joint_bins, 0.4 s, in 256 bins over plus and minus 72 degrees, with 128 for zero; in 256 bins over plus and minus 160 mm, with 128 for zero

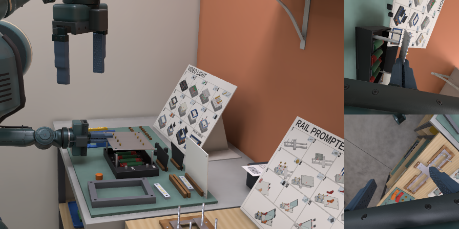R joints 143 59 -103 109 -53 112 -100, 333 -270 444, 0 0 -100, 43 90 0, 110. L joints -42 4 20 124 54 2 -128, 345 391 91, 96 26 -6, 6 1 100, 2. Torso joints 436. Base. Camera 431 -1147 620, 8 96 -28, 100 -7 4

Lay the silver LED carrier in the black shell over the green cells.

128 128 128 128 128 128 128 255 128 131 125 125 127 132 129 0 128 128 128 128
